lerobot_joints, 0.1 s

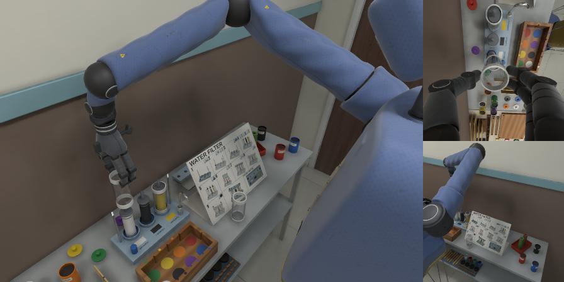R joints 117 -8 -115 84 -64 30 0, 725 265 1196, -2 0 -100, -100 -5 2, 49, tips 0 -36 176, 15 35 178, -15 37 178. Torso joints 845. Base. Camera 51 558 1822, 54 -60 -58, -74 -68 2
{"j1.pos": 117.0, "j2.pos": -7.6, "j3.pos": -114.6, "j4.pos": 84.0, "j5.pos": -64.3, "j6.pos": 30.1, "j7.pos": -0.2, "grip.pos": 32, "thumb_x.pos": 0.0, "thumb_y.pos": -35.6, "thumb_z.pos": 176.1, "index_x.pos": 15.2, "index_y.pos": 34.9, "index_z.pos": 177.9, "middle_x.pos": -15.2, "middle_y.pos": 36.7, "middle_z.pos": 178.1, "t1.pos": 845.1, "forward.pos": 0.0, "left.pos": 0.0, "turn_left.pos": 0.0}

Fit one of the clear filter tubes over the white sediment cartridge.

{"j1.pos": 116.8, "j2.pos": -8.7, "j3.pos": -114.9, "j4.pos": 82.1, "j5.pos": -64.3, "j6.pos": 30.1, "j7.pos": -0.8, "grip.pos": 22, "thumb_x.pos": 0.0, "thumb_y.pos": -21.1, "thumb_z.pos": 172.4, "index_x.pos": 15.2, "index_y.pos": 24.3, "index_z.pos": 175.9, "middle_x.pos": -15.2, "middle_y.pos": 22.8, "middle_z.pos": 175.2, "t1.pos": 845.2, "forward.pos": 0.0, "left.pos": -0.1, "turn_left.pos": 0.0}
